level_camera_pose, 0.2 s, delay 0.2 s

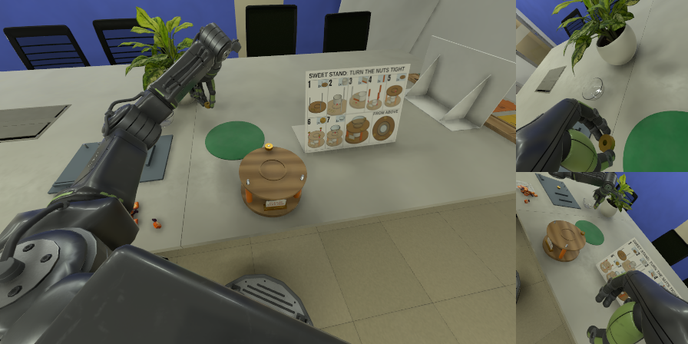R 437 165 190, 1 100 -3, -63 3 77, 36, tips 15 21 125, 23 72 125, 6 73 125, -10 40 66, -22 39 60. L -187 326 599, 0 100 -1, 83 0 -56, 20, tips 15 -27 124, 24 -62 125, 6 -62 125, -11 -43 56, -22 -42 51. Base. Head 20 50. Camera 510, 0 77 64, 100 0 0
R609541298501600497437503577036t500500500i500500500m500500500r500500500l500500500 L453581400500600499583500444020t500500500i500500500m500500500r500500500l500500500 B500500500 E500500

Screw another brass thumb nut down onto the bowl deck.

R609541297501600497437503577036r500500499 L481580385500600498574499433004t502484496i499506499m500509497
